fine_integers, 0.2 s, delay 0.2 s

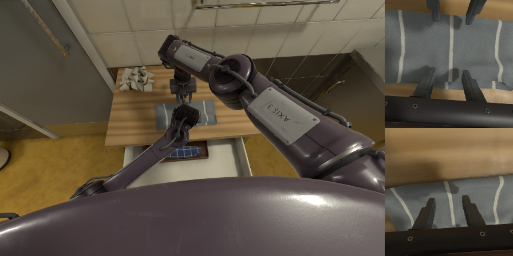R 600 -20 175, -6 0 -100, -1 -100 0, 44. L 498 -21 167, 47 -1 -88, -1 -100 0, 44. Base. Camera 121 -7 786, 47 -5 -88, -11 -99 0
59953,-2047,17476,31394,-114,-991,4391,49778,-2077,16674,30436,-127,7657,4386,0,0,0

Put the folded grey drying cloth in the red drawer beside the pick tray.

59845,-1991,15276,31388,-117,-1029,4391,49864,-2133,15139,30431,-130,7658,4386,3,0,-1
